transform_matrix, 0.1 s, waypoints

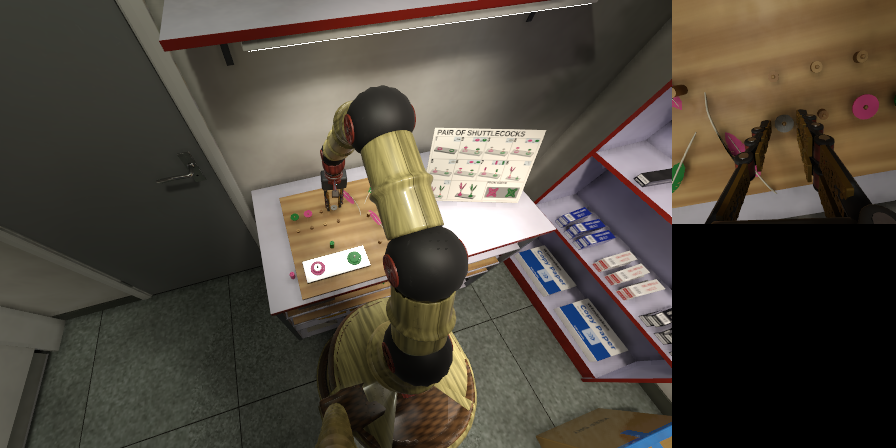R 623 -46 49, 0 0 -100, 24 97 0, 34. Camera 43 167 902, 49 -19 -85, -35 -94 0
matrix: -0.970 0.242 0.000 0.623 0.242 0.970 -0.001 -0.046 -0.001 -0.001 -1.000 0.049; gripper: 0.034

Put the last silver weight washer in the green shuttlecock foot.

matrix: -0.968 0.251 0.001 0.623 0.251 0.968 0.000 -0.046 -0.001 0.001 -1.000 0.040
